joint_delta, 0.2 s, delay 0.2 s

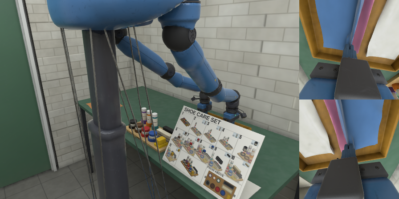R joints -11 42 31 -1 -70 -78, 643 -112 37, 5 0 -100, 100 -2 5, 2. L joints -13 46 23 -1 -66 -78, 648 92 39, 5 0 -100, -100 1 -5, 2. Torso joints 772. Base. Camera -479 -771 680, 57 75 -33, 79 -62 -3

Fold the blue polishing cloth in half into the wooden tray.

R500501498500500500498 L500504492500504500498 B500500500
